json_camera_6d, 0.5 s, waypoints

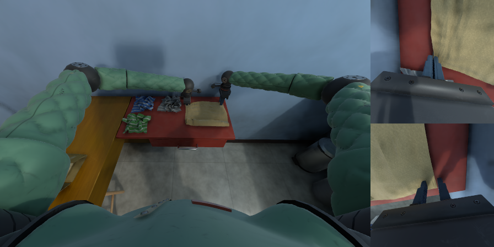R 279 -166 965, 0 63 78, 1 -78 63, 27. L 13 -155 952, 0 37 93, -1 93 -37, 2. Base. Head 0 52. Camera 1433, 0 -61 -79
{"right": {"position": [0.279, -0.166, 0.965], "rotation": [-1.000, -0.012, 0.008, 0.015, -0.779, 0.626], "gripper": 0.027}, "left": {"position": [0.013, -0.155, 0.952], "rotation": [1.000, 0.010, -0.009, -0.012, 0.930, -0.368], "gripper": 0.002}, "base": [0.000, 0.000, 0.000], "head": [-0.001, 0.900]}

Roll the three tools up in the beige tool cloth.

{"right": {"position": [0.279, -0.163, 0.959], "rotation": [-1.000, -0.012, 0.008, 0.015, -0.780, 0.625], "gripper": 0.041}, "left": {"position": [0.013, -0.152, 0.955], "rotation": [1.000, 0.009, -0.003, -0.009, 0.928, -0.371], "gripper": 0.005}, "base": [0.000, 0.001, 0.000], "head": [0.001, 0.899]}
